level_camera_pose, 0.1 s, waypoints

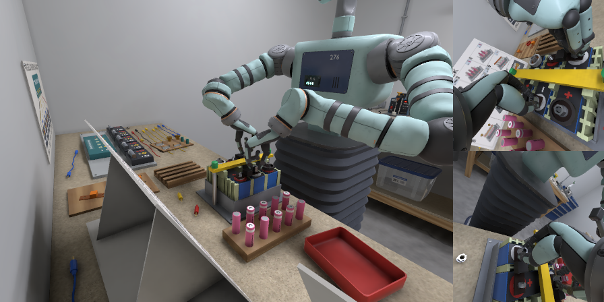R 70 254 699, 0 100 0, 100 0 4, 4, tips 13 27 104, 14 51 106, 6 37 54. L 87 256 582, 0 100 0, 100 0 3, 4, tips 13 -28 104, 13 -51 105, 6 -37 54. Base. Camera 378, 1 34 94, 100 -2 0
R517564425500600500600500504004t500500500i500500500m500500500 L522564396500600500600500503004t500500500i500500500m500500500 B500500500

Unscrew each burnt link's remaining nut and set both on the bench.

R517564425499600500598501480004t500501500i500501500 L522564396501600499598499479004t499501500i500499500
